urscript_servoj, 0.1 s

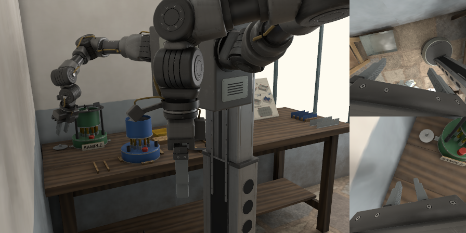R joints 103 73 -132 116 -72 -34 23, 383 -588 175, 15 -43 -89, -94 -34 1, 32. L joints 124 58 -124 121 -77 12 112, 430 402 321, 0 0 -100, -61 -79 0, 110. Torso joints 854. Base. Camera 761 842 582, -57 -79 -25, -81 59 -3
servoj([1.8042, 1.2817, -2.3054, 2.0218, -1.2624, -0.5973, 0.3976]) # right
rq_move(181) # right
servoj([2.1638, 1.0064, -2.1707, 2.1172, -1.3433, 0.2137, 1.9579]) # left
rq_move(0) # left
set_torso([0.854])
set_base([0.000, 0.000, 0.0000])

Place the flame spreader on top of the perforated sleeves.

servoj([1.6648, 1.3339, -2.2185, 1.8558, -1.2044, -0.6296, 0.3476]) # right
servoj([2.1595, 1.0062, -2.1721, 2.1164, -1.3404, 0.2092, 1.9575]) # left
set_torso([0.856])
set_base([0.000, 0.000, 0.0002])
